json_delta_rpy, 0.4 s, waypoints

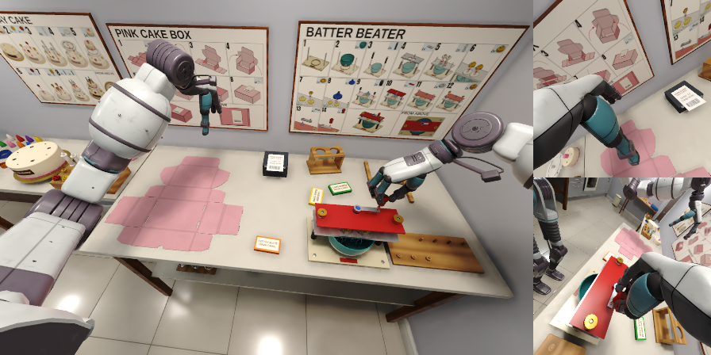R 532 -303 252, 1 0 -100, -2 100 0, 16, tips 22 40 153, 34 75 154, 9 76 154. L 743 286 348, 0 0 -100, -100 0 0, 119, tips 21 13 152, 30 -130 154, 6 -130 154. Base. Camera 107 9 748, 68 8 -73, 12 -99 0

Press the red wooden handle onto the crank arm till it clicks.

{"right": {"position": {"x": -2.0, "y": 0.2, "z": -7.9}, "rotation": {"roll": 1.0, "pitch": 0.1, "yaw": -0.5}, "grip": 0.01, "thumb": {"thumb_x": 0.9, "thumb_y": 15.8, "thumb_z": -4.9}, "index": {"index_x": -1.3, "index_y": -6.9, "index_z": -2.0}, "middle": {"middle_x": -0.9, "middle_y": -9.9, "middle_z": -4.9}}, "left": {"position": {"x": 0.0, "y": 0.3, "z": -0.1}}, "base": {"forward": 0.0, "left": 0.1, "turn_left": 0.0}}
